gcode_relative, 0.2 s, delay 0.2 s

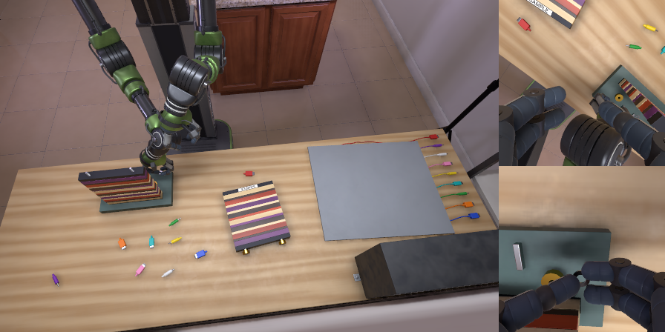R 551 -28 933, 1 -4 -100, -15 99 -4, 2, tips 0 -10 129, 12 9 130, -12 8 130. L 595 126 1208, 0 0 -100, 61 -79 0, 31, tips 0 25 145, 12 -24 147, -12 -23 146. Base. Camera 1074 296 1923, -47 3 -88, 7 100 0

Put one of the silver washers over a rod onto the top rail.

T1 G91 G1 X0.4 Y-5.2 Z47.9 A0.5 B0.0 C2.1 S0.2
T2 G91 G1 X-0.2 Y-0.3 Z0.2 A0.0 B0.0 C0.0 S31.0
